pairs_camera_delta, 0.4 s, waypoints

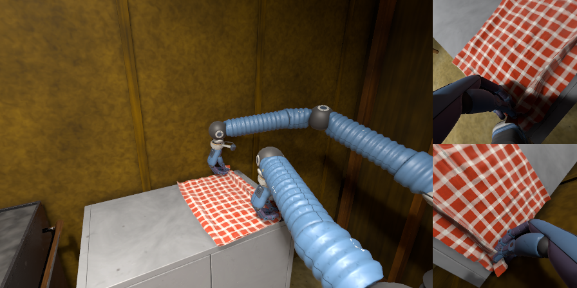R 49 135 1168, 51 59 63, -74 67 -2, 0, tips 14 32 144, 23 47 143, 6 47 144, -11 42 138. L 211 248 848, 56 65 51, 76 -65 -1, 0, tips 15 -33 144, 24 -47 143, 5 -46 143, -11 -42 137. Camera 1455, -1 -94 -33

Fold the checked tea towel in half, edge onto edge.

R: position x=+1 y=+3 z=+2 rotation rx=+2.8 ry=+1.9 rz=-5.5 thumb thumb_x=+1 thumb_y=+16 thumb_z=-1 index index_x=-2 index_y=-9 index_z=-4 middle middle_x=+0 middle_y=-7 middle_z=-4 ring ring_x=+0 ring_y=+0 ring_z=+0 | L: position x=+2 y=+2 z=+2 rotation rx=+3.0 ry=+1.9 rz=-5.6 thumb thumb_x=+1 thumb_y=-15 thumb_z=-1 index index_x=-2 index_y=+8 index_z=-4 middle middle_x=+0 middle_y=+6 middle_z=-3 ring ring_x=+0 ring_y=+0 ring_z=+0
